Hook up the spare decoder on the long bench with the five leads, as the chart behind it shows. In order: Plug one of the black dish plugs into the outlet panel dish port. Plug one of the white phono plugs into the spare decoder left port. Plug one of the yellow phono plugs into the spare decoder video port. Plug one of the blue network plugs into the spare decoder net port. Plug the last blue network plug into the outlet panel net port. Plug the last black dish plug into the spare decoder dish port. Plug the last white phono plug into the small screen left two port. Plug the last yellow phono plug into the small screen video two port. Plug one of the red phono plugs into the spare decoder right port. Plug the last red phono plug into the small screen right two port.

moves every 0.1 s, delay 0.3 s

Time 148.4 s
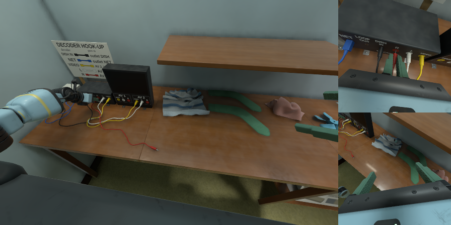C548 R588555297471560575576466556110e640573211 L379631397511572569599500484011e378567286 E509547

L502500509
L502500510501500500500
L502501512
L502501511
L500501501501500500500
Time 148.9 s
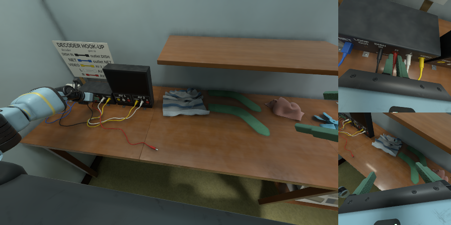C547 R588555297471560575576466556110e640573211 L380631400511573568599500484011e381568289 E509547

hold
hold
L501500502
hold
hold
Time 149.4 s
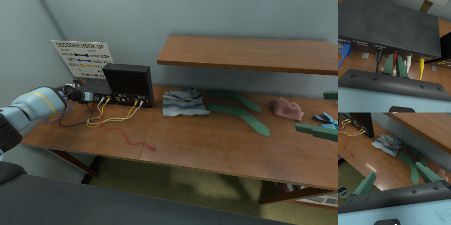C548 R588555297471560575576466556110e640573211 L380631400511572568599500484011e382568289 E509547

L501500500502500500500
L501500498
hold
hold
hold
